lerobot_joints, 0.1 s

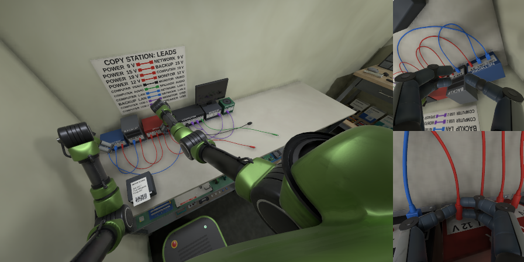R joints -13 51 41 -26 -97 -83, 721 -90 880, -4 24 -97, -5 97 24, 5, tips 0 -11 127, 12 10 130, -12 11 130. L joints 0 24 118 -21 -102 -135, 605 233 1046, 23 -19 -95, 63 78 0, 19, tips 0 19 129, 12 -17 130, -12 -18 131. Torso joints 600. Base. Head -24 50. Camera 102 -31 1601, 59 -26 -77, -41 -91 0
{"right_j1.pos": -12.8, "right_j2.pos": 51.4, "right_j3.pos": 41.0, "right_j4.pos": -25.9, "right_j5.pos": -97.4, "right_j6.pos": -83.2, "right_grip.pos": 4, "right_thumb_x.pos": 0.0, "right_thumb_y.pos": -11.1, "right_thumb_z.pos": 127.3, "right_index_x.pos": 11.5, "right_index_y.pos": 10.3, "right_index_z.pos": 130.3, "right_middle_x.pos": -11.5, "right_middle_y.pos": 11.2, "right_middle_z.pos": 130.0, "left_j1.pos": 0.0, "left_j2.pos": 23.8, "left_j3.pos": 118.1, "left_j4.pos": -21.2, "left_j5.pos": -102.4, "left_j6.pos": -134.8, "left_grip.pos": 15, "left_thumb_x.pos": 0.0, "left_thumb_y.pos": 18.9, "left_thumb_z.pos": 129.4, "left_index_x.pos": 11.5, "left_index_y.pos": -17.3, "left_index_z.pos": 130.4, "left_middle_x.pos": -11.5, "left_middle_y.pos": -18.0, "left_middle_z.pos": 130.7, "t1.pos": 599.8, "forward.pos": 0.0, "left.pos": 0.0, "turn_left.pos": 0.0, "pan.pos": -24.0, "tilt.pos": 50.1}

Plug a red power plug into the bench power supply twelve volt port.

{"right_j1.pos": -12.7, "right_j2.pos": 53.2, "right_j3.pos": 37.6, "right_j4.pos": -25.9, "right_j5.pos": -95.7, "right_j6.pos": -82.3, "right_grip.pos": 0, "right_thumb_x.pos": 0.0, "right_thumb_y.pos": -1.1, "right_thumb_z.pos": 121.4, "right_index_x.pos": 11.5, "right_index_y.pos": 1.2, "right_index_z.pos": 125.2, "right_middle_x.pos": -11.5, "right_middle_y.pos": 1.7, "right_middle_z.pos": 125.2, "left_j1.pos": 0.0, "left_j2.pos": 24.0, "left_j3.pos": 117.6, "left_j4.pos": -21.2, "left_j5.pos": -102.2, "left_j6.pos": -134.8, "left_grip.pos": 15, "left_thumb_x.pos": 0.0, "left_thumb_y.pos": 19.5, "left_thumb_z.pos": 129.8, "left_index_x.pos": 11.5, "left_index_y.pos": -18.0, "left_index_z.pos": 130.5, "left_middle_x.pos": -11.5, "left_middle_y.pos": -18.1, "left_middle_z.pos": 130.8, "t1.pos": 599.6, "forward.pos": 0.2, "left.pos": 0.0, "turn_left.pos": 0.0, "pan.pos": -24.0, "tilt.pos": 50.1}
